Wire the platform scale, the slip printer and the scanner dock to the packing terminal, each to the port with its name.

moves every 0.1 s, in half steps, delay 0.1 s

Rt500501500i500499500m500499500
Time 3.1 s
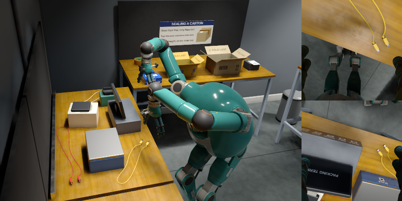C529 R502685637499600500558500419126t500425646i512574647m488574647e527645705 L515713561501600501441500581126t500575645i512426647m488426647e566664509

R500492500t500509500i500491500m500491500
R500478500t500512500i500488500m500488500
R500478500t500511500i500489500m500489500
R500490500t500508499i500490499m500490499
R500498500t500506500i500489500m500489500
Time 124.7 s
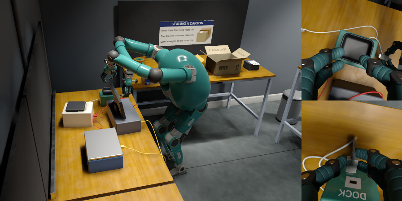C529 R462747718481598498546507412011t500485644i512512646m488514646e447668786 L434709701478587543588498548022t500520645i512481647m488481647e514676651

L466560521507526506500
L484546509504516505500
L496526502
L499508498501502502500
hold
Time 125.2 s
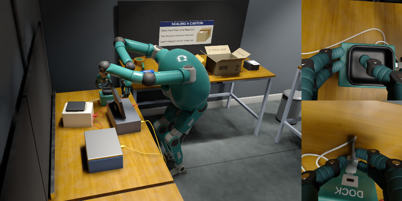C529 R462747717481598498546507412011t500485644i512512646m488514646e447669785 L426724706485584552596500529022t500520645i512481647m488481647e506687659

hold
R493500494501502497500 L504514498
R489498490500504496500 L506530498
R492500491 L503540497
R497500497 L502536499
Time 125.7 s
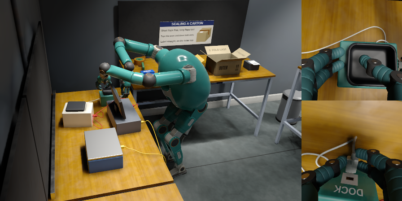C529 R460746716483598498545506411011t500485644i512512646m488514646e447669785 L426727705484584552596500528022t500520645i512481647m488481647e507689658

L503526503
L505514502
L507510501
L509508501
L507508501
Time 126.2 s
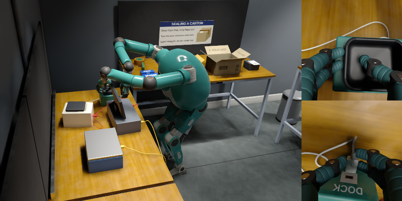C529 R460746716483599498545506411011t500485644i512512646m488514646e447669785 L427733705484584552596501529023t500520645i512481647m488480647e508692656

Lm500503499
hold
Li500502499m500504499
L504510500m500505499
L507512501
L510516502i500502499m500506500
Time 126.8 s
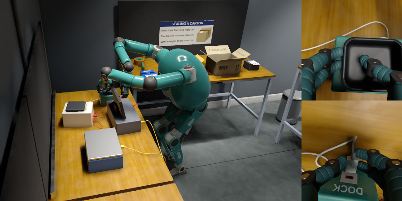C529 R460746716483599498545506411011t500485644i512512646m488514646e447669785 L428733706483584552596501529024t500520645i512480647m488478647e508692655

Li500503499
Lm500508499
Li500505499m500509499
hold
Lm500510499
R495500498501500502500 Li500505498m500511498
R489500496500500504500 Li500506498
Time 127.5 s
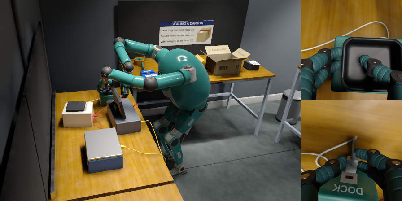C529 R460746716483599498545506411011t500485644i512512646m488514646e447670785 L428733706482584552596502529025t500520645i512479647m488478647e509692655

R488500497 Lm500511498
R490500498 Lm500512498
R492500497
R492500497 Li500506498m500513497
hold
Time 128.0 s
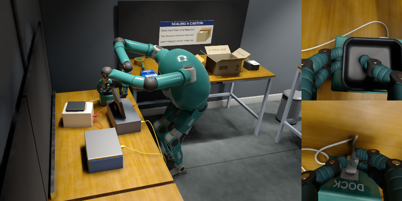C529 R457746715481598498545507411011t500485644i512512646m488514646e447670785 L428733705482584552596503529024t500520645i512480647m488478647e509692655

Li500507498m500514497
hold
Lm500515496
hold
Li500507498m500515496
Lm500515496
hold
Lm500515496
Li500507498m500515496
hold
R493500499t500516493i500488495m500486494 Lm500516496
R486500497t500525486i500480491m500478490
R478500494t500529483i500477489m500475488
R473500492 Li500508498
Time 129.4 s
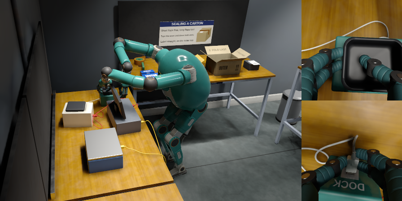C529 R457747715482598498545507411010t500487644i512512646m488514646e447670785 L428733705482584552596503529023t500520645i512481647m488480647e509692655

R470500491 Lm500516495
R463500490499502503500
R460498489
R467498490
R472500490 Li500510497m500517494
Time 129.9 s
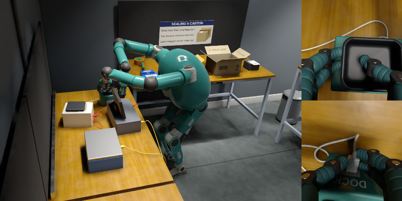C529 R454747714483599499545507411009t500487643i512512646m488514646e447671785 L428733705482584552596503529023t500520645i512479647m488480647e509692655

R480498493
R485498496 Lm500518494
Li500511497m500518494
Li500512496m500518494
hold
hold
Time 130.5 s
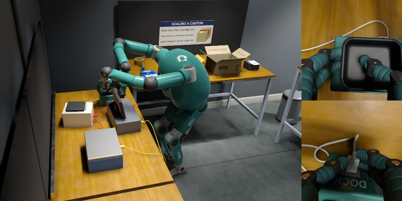C529 R454747714482598498545507411009t500487643i512512646m488514646e447671785 L427733705482584552596503529024t500520645i512479647m488480647e509692655

R493500499 L505516502i500512496m500519493
R500500500e504490498 L500514500
R503500501 L503512501i500511496
R503500501 L507508501i500509497
R503500501 Lm500514495
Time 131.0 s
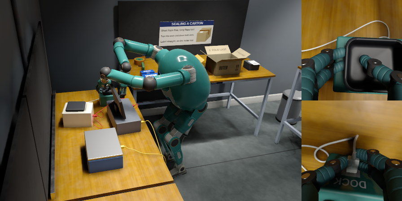C529 R455747714481598498544506411009t500487643i512512646m488514646e447670785 L426733705483584552596502529019t500521645i512484646m488484645e508692656

Li500507498m500513496
Li500506498m500512496
R503500501
Li500504499m500510497
Lt500499500m500509497
